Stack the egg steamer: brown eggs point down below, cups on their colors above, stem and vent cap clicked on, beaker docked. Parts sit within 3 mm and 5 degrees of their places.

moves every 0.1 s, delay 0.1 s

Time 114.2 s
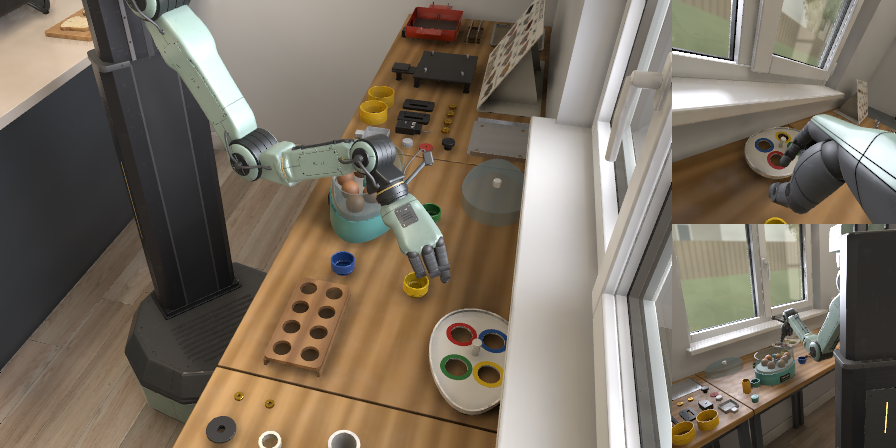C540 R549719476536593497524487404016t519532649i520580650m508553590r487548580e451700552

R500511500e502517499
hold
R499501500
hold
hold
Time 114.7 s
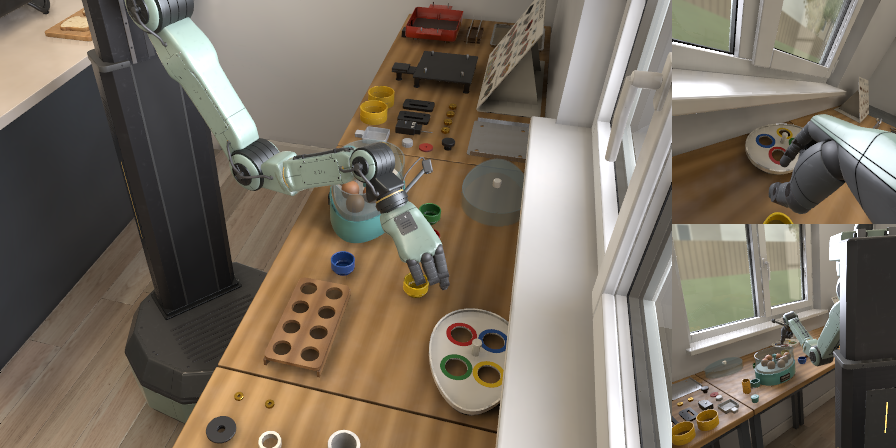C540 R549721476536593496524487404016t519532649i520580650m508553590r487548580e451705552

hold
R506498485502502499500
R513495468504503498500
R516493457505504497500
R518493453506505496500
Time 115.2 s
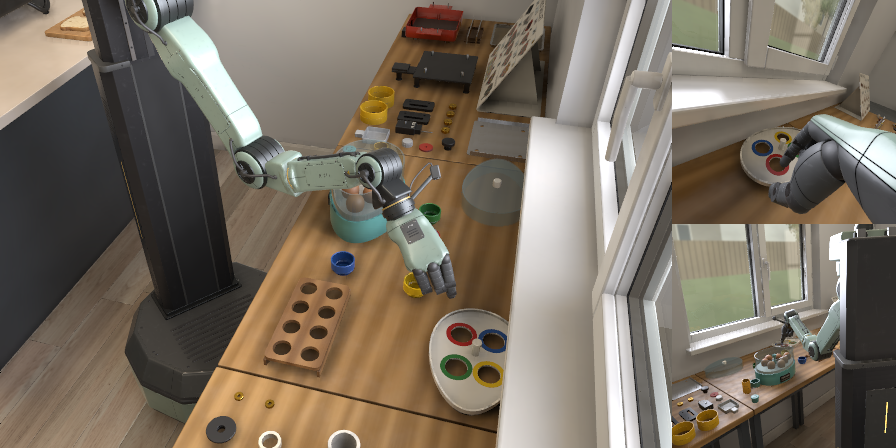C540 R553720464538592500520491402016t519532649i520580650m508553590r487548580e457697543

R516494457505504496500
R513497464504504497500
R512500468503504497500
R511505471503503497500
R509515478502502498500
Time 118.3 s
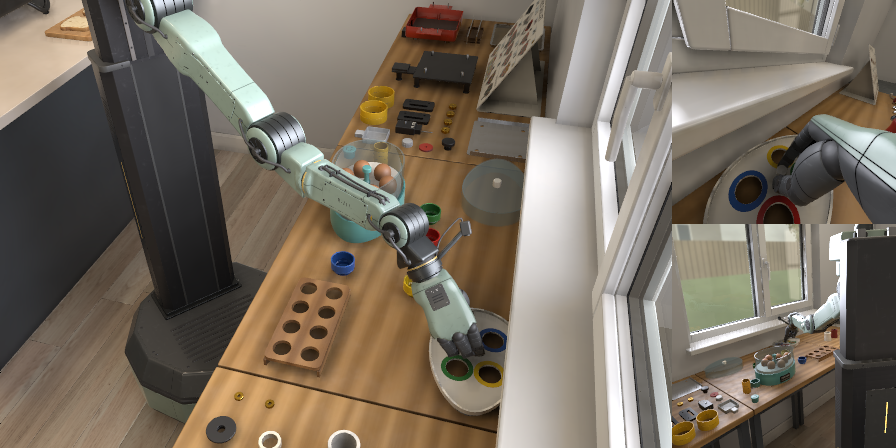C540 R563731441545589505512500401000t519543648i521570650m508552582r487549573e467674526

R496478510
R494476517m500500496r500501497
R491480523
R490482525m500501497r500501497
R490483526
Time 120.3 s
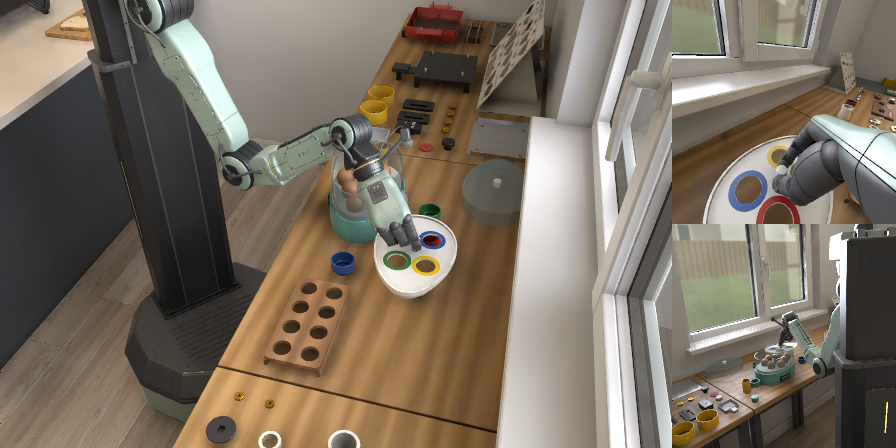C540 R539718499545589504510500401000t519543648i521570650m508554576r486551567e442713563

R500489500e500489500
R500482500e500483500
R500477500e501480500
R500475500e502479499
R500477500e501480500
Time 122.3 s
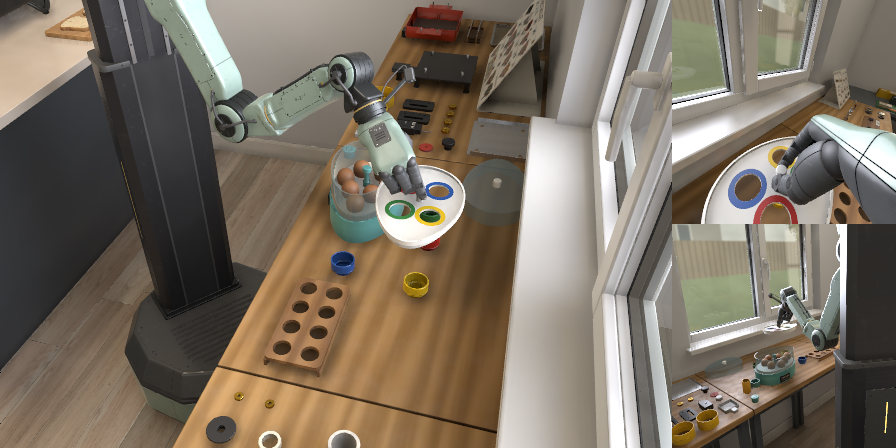C540 R539684499545589505510500401000t520544648i521571650m508554576r486551567e442679563

hold
R496499509
R492500521
R486500536501501499500
R481500548
R478500554502500500500
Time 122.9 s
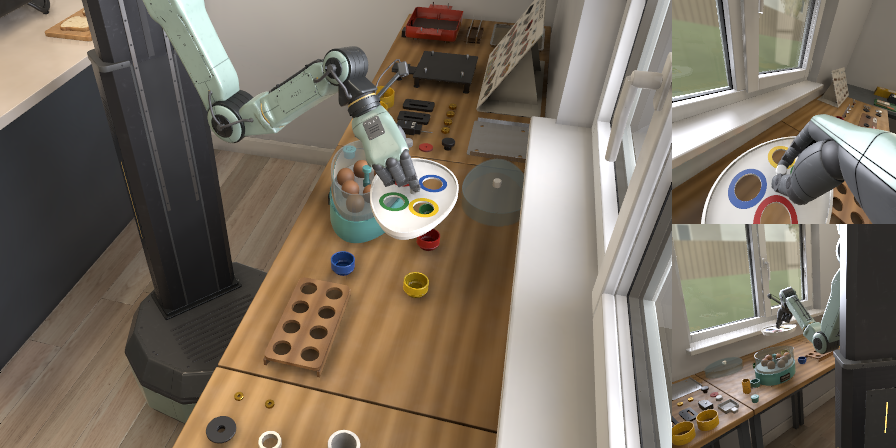C540 R534684511546589505509501400000t520544648i521571650m508554576r486551567e435683571

R477500555502500500500t502517494
R478501555502500500500
R478503555502500500500
R478505555502500500500
R479509554502500500500
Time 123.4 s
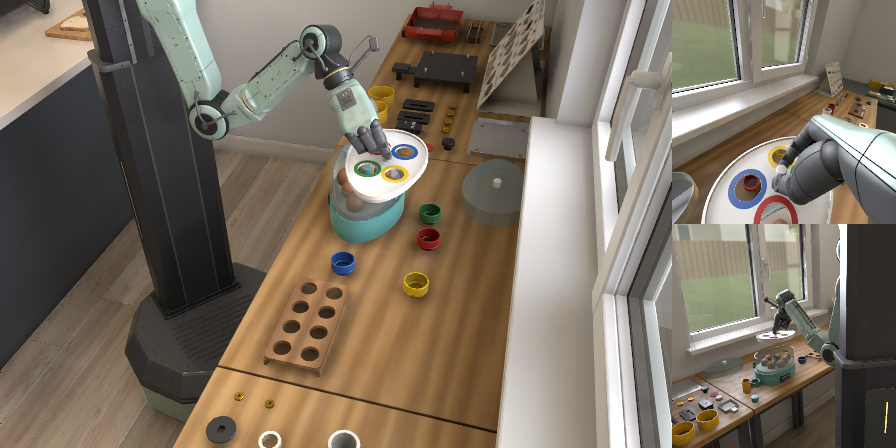C540 R521685541547588506508502400000t520544648i521571650m508554576r486551567e420688583

R483514542502500500500
R489519527
R495514513
R499506504
hold
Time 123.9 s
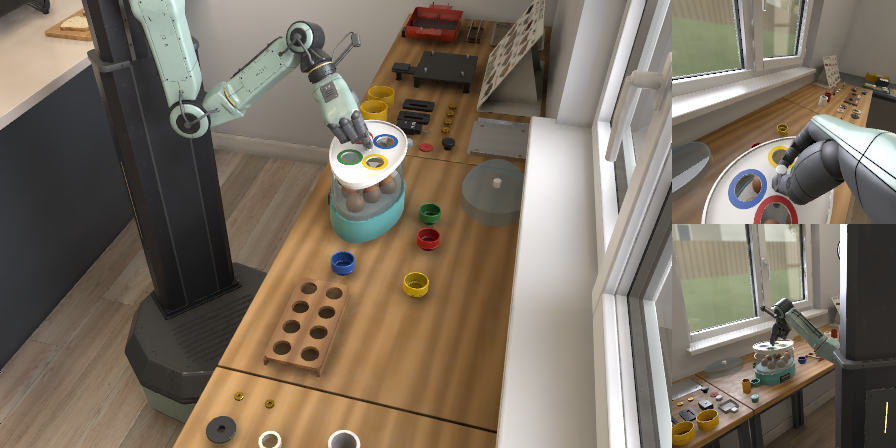C540 R515692558547588507508504400000t520544648i521571650m508554576r486551567e410690586

R500500500501500500500
hold
hold
R500501501498499499500
R500503502496498499500
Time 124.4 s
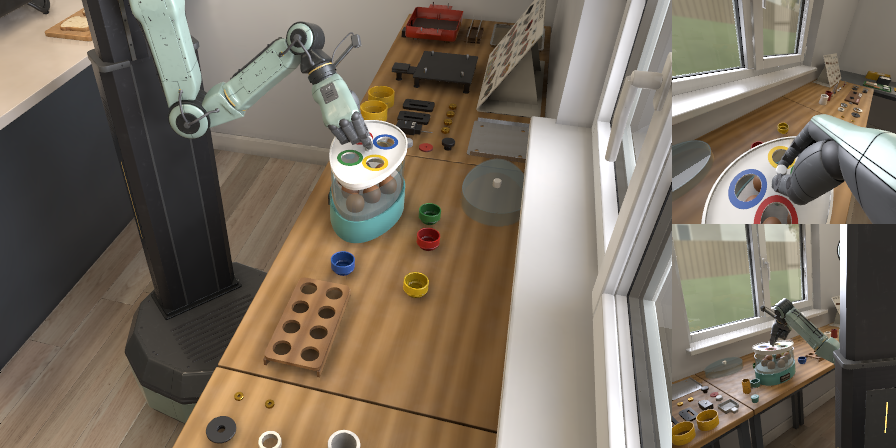C540 R515692558547588508508504400000t520544648i521571650m508554576r486551567e409690586

R499505502
R499506500
R500507499
R500506499
R499505499
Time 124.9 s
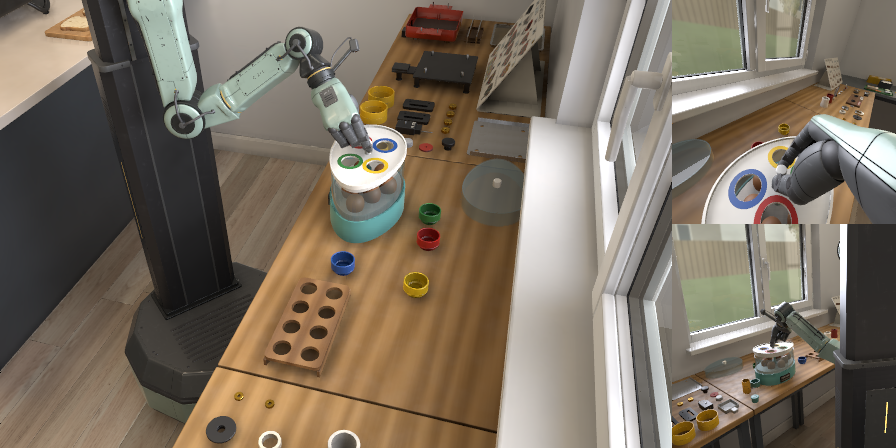C540 R515695558548588506510501400000t520544648i521571650m508554576r486551567e406690586

R499505499t501516494
R499505498
R500505499
R501506501497500500500
R501507504494500501500
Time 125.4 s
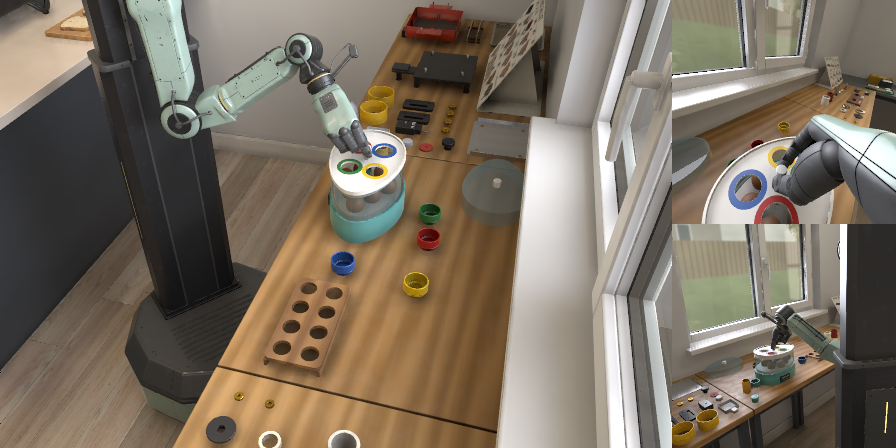C540 R515698558548588505510501400000t520544648i521571650m508554576r486551567e404690586

hold
R500501501
hold
hold
hold
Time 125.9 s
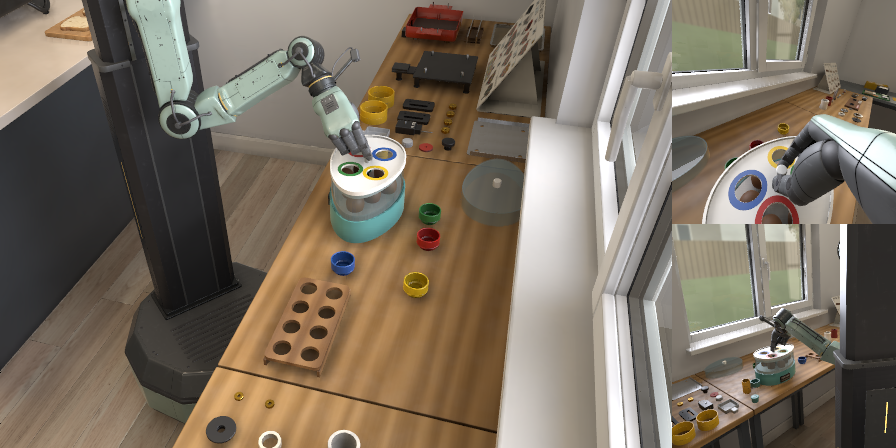C540 R515700558547588501510496401000t520544648i521571650m508554576r486551567e403690586

R500500500t501508498i502491497
R500501500t500500501i500499500
Rt500499500i500501500
hold
Rt500500499i500501500
Rt500499500
Rt500495500i499505500m500500501r500500501
Rt500491500i499508499m500501504r500498506
Rt500493500i499506500m500498508r500497508
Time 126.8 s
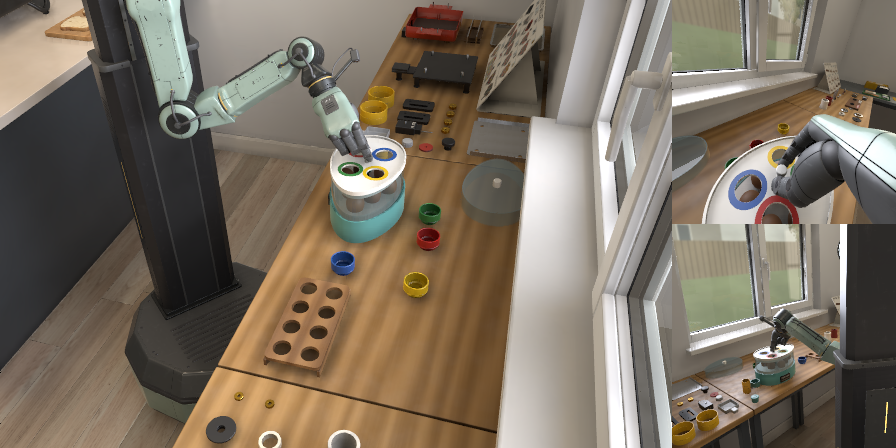C540 R515700558547588501510496401007t519538648i521575650m508554576r486551568e403690586

Rm500496507r500497508
Rm500499507r500499506
Rm500501506r500500504
R500497500t500499500
R500481500t500495500i499504499
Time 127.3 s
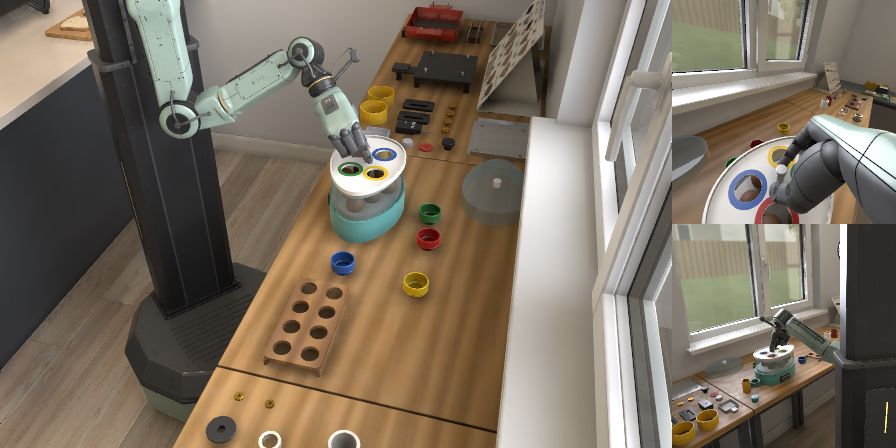C540 R515700558547588501510496401014t519533648i520580650m508552588r486548579e404690586

R501467497500499501500t500492500i499507499
R507471481500495504500t500490500i499510500
R513483464499490507500t500489500i499511500
R517494454499487509500t500489500i500510500
R518505449498485509500i500507500
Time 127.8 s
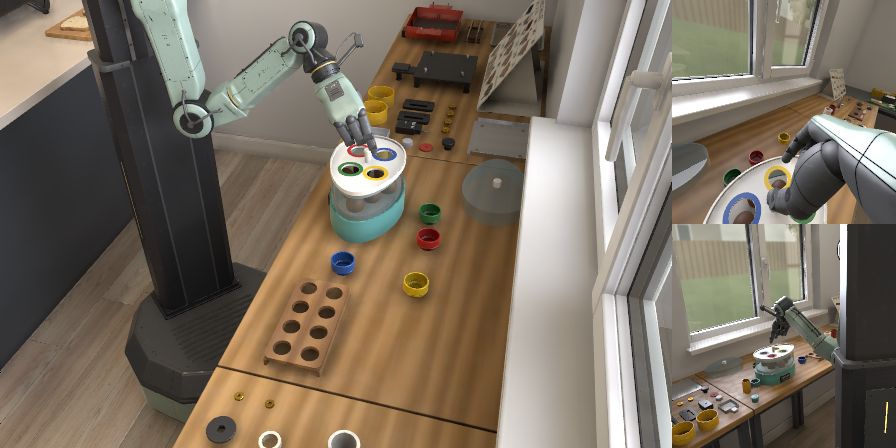C540 R518689548540592505521497402034t519520649i519593650m508553589r486548579e418689583

R519513447497485509500
R519519446497484509500
R520523446496484509500
R520526446495484509500
R520528447494484509500
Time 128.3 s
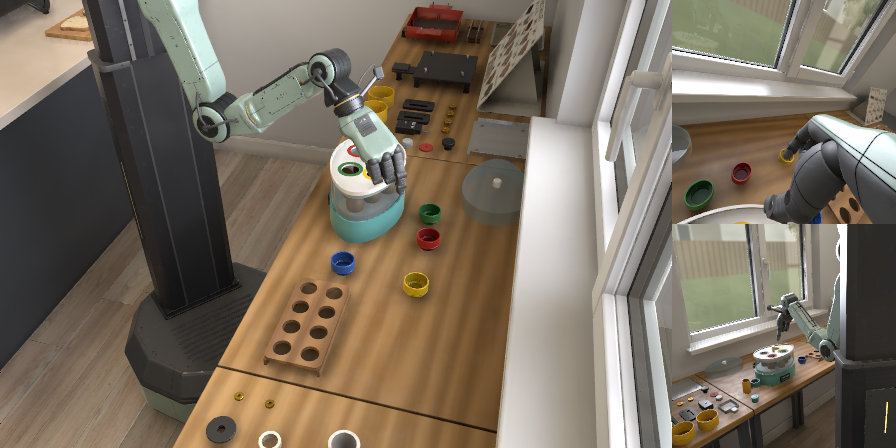C540 R529698519519598510550499413042t519514648i519598650m508553589r486548579e433684570

R519530448494484508500
R517532451494485507500
R515535457494487506500
R513536464494489505500
R509535476495493503500
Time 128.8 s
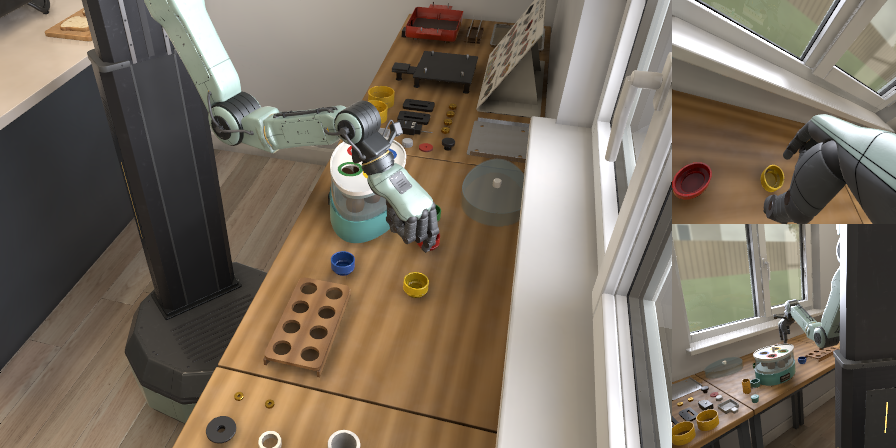C540 R538716492502600504573501431042t519514648i519598650m508553589r486548579e444676555

R506532488497496501500
R502521496
hold
hold
hold
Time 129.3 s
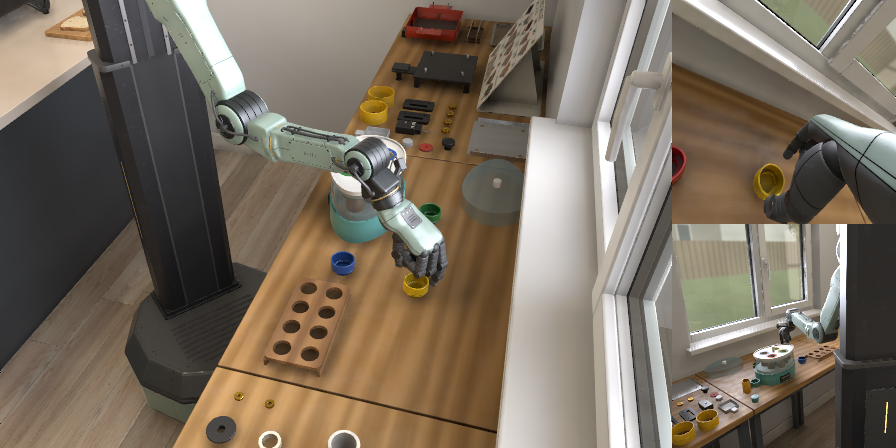C540 R540726486500600500576501436042t519514648i519598650m508553589r486548579e445675554

hold
hold
R501507500
R501514501
R500517501
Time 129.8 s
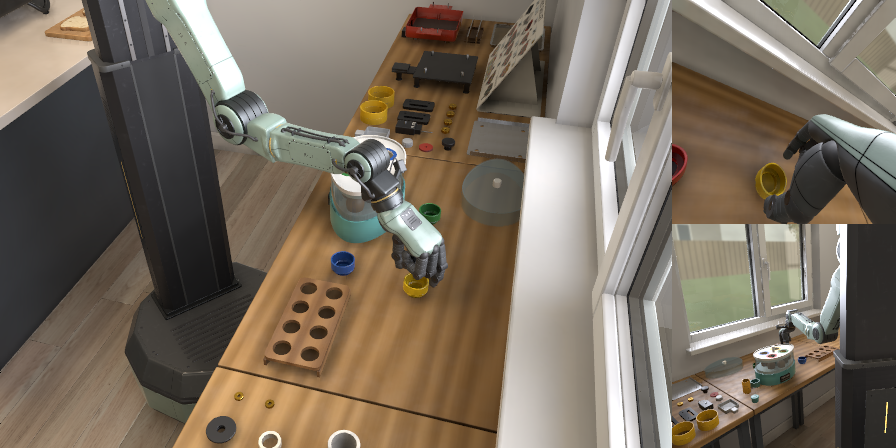C540 R540730486500600500576500435042t519514648i519598650m508553589r486548579e445675554

R500516500t500503500i500498500
R500511500t500506500i500495500
R500505500t500509500i500492500
Rt500509500i500495500
Rt500503500i500495500
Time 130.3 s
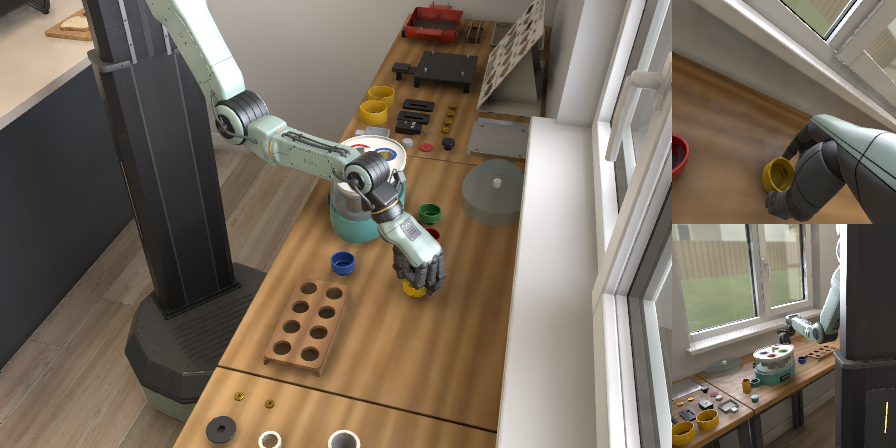C540 R540735486500600500576500435031t519522649i519591650m508553589r486548579e445675554

Rt500499500i500497500
Rt501504499i501492499m500500498r500500499
Rt501510498i502489498m500500496r500500496
Rt501512498i502488498
Rt501514498i502488498m500500496r500500496
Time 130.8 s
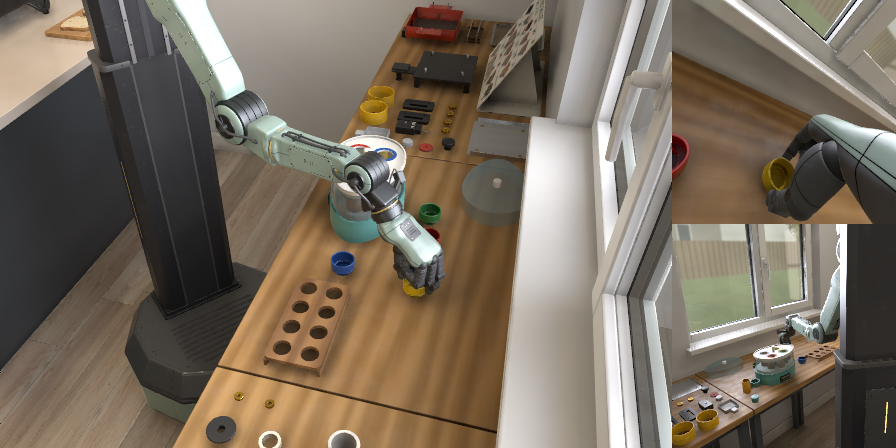C540 R540735486500600500576500435029t520522648i520589650m508553585r486548576e445675554

Ri501488498m500500496r500500497
R500498500m500500496r500500497
R499488501m500500496r500501497
R499475503500499500500
R497461509500497500500m500500497r500501497
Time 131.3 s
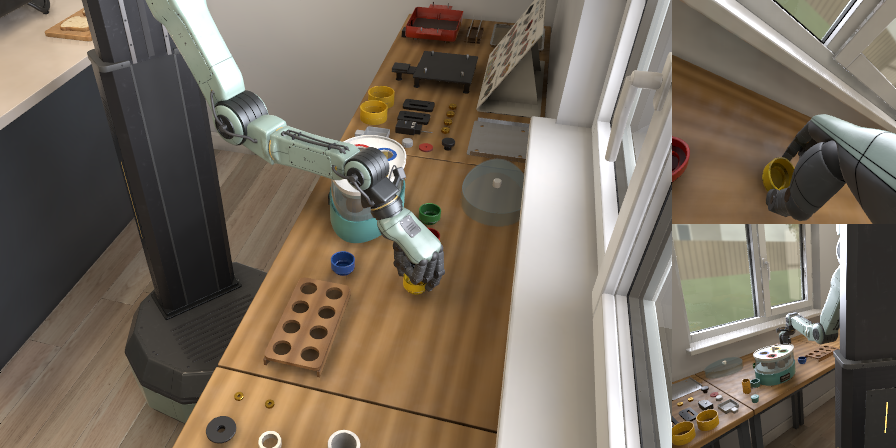C540 R540729487500600500577500436029t520523648i519589650m508553579r486549571e445675554

R494452518500496500500m500500497r500501497
R491451528500495500500
R489455535500493500500m500501498r500501498
R487461541501492501500
R486466545501491501500
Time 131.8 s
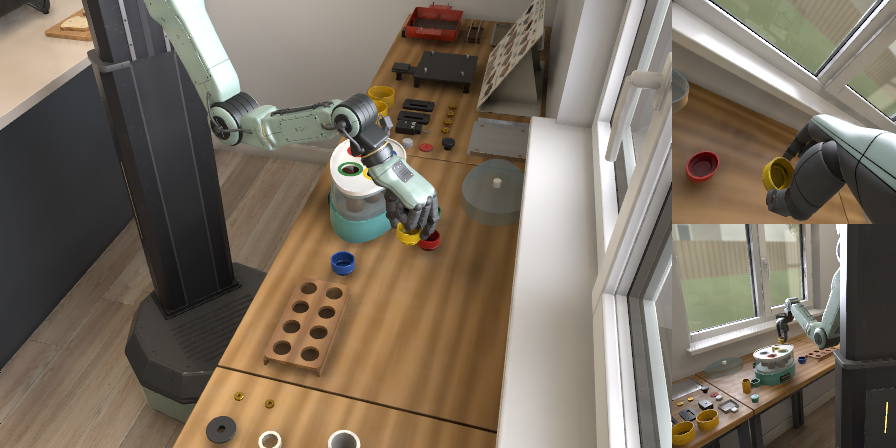C540 R534704503501600499583499445030t520523648i519589650m508554576r486551567e440679561

R485471548501491501500
R484474550501490501500
R484478552501489501500
R483483554501489501500
R483492554501489501500
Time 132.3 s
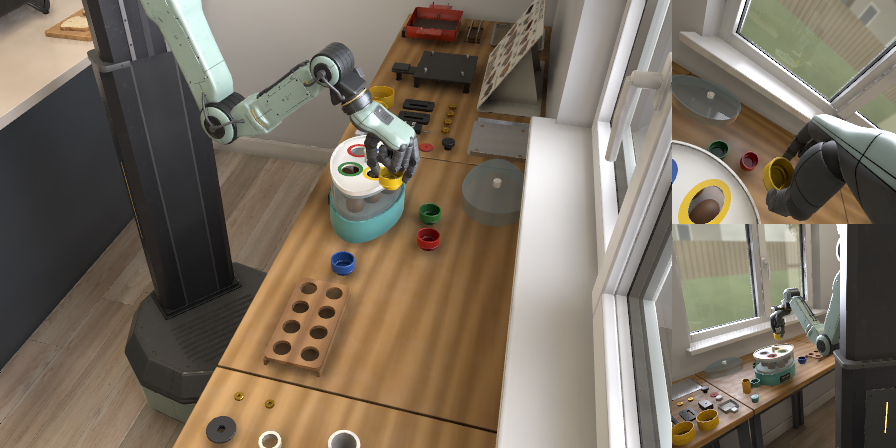C540 R525690531501600499592498461030t520523648i519589650m508554576r486551567e433684570

R484502551501490501500
R489515535502493501500
R495523517
R499516505501499501500
R500506501
